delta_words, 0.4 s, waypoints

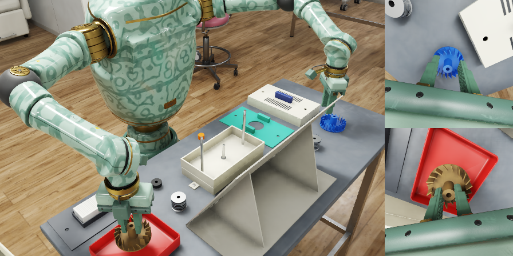R -155 649 531, 0 100 1, 100 0 -9, 21. L 433 653 1022, 0 100 -1, -1 1 100, 35. Base. Camera 1536, -2 58 81, 100 3 0

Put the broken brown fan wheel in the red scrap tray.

R down 2 near 1 tipnear 1 close 21 L right 38 away 5 ccw 4 tipright 1 B500500500
